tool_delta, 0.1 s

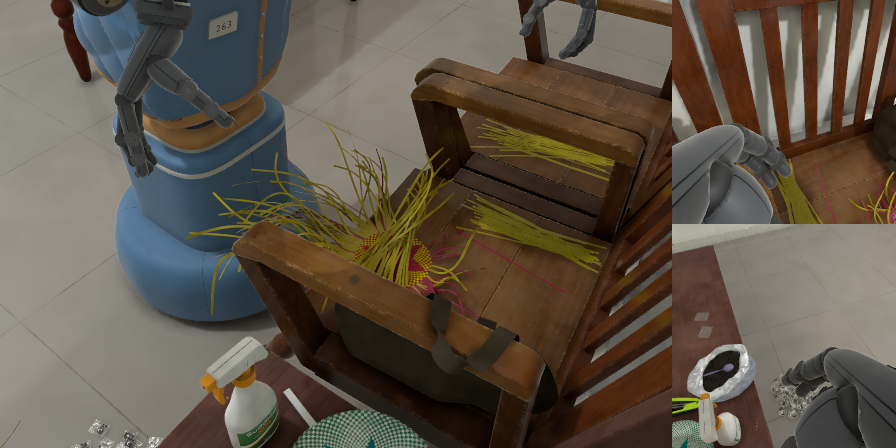R -189 425 566, 48 80 -37, -88 43 -22, 96, tips 17 -13 122, 29 106 123, 6 107 125, -18 107 121. L 362 480 928, -47 84 -28, -79 -26 55, 60, tips 17 -9 124, 27 -85 125, 6 -85 125, -16 -85 121. Camera 859, 0 71 71, 100 0 0

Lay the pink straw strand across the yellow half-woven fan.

R478497513512484530500 L500500500500500500499t500500500i500500500m500500500r500500500
